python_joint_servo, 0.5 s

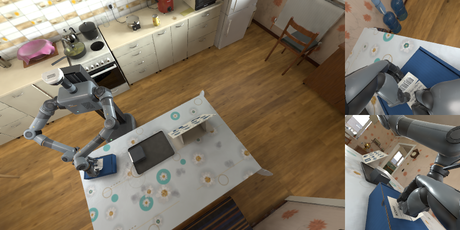R joints 47 60 -77 105 22 10 41, 560 -5 106, 25 56 -79, 33 72 61, 0, tips 15 41 121, 24 49 125, 6 49 124, -13 41 61. L joints 79 28 -76 74 73 -81 52, 628 9 113, -43 15 -89, -89 11 45, 31, tips 17 -23 124, 26 -70 125, 6 -71 125, -13 -40 67. Torso joints 596. Base. Camera 936 695 1403, -45 4 -89, 22 97 -7
right.servo_j([0.826, 1.050, -1.337, 1.831, 0.386, 0.179, 0.718])
right.gripper.move(0.000)
right.move_thumb(0.015, 0.041, 0.121)
right.move_index(0.024, 0.049, 0.125)
right.move_middle(0.006, 0.049, 0.124)
right.move_ring(-0.013, 0.041, 0.061)
left.servo_j([1.372, 0.497, -1.321, 1.294, 1.274, -1.407, 0.908])
left.gripper.move(0.031)
left.move_thumb(0.017, -0.023, 0.124)
left.move_index(0.026, -0.070, 0.125)
left.move_middle(0.006, -0.071, 0.125)
left.move_ring(-0.013, -0.040, 0.067)
torso.move(0.596)
base.move(0.000, 0.000, 0.000)

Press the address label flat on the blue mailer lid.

right.servo_j([0.812, 1.035, -1.334, 1.817, 0.383, 0.182, 0.707])
right.move_thumb(0.015, 0.039, 0.121)
right.move_index(0.024, 0.052, 0.125)
right.move_middle(0.006, 0.050, 0.124)
right.move_ring(-0.013, 0.042, 0.058)
left.move_ring(-0.013, -0.040, 0.066)
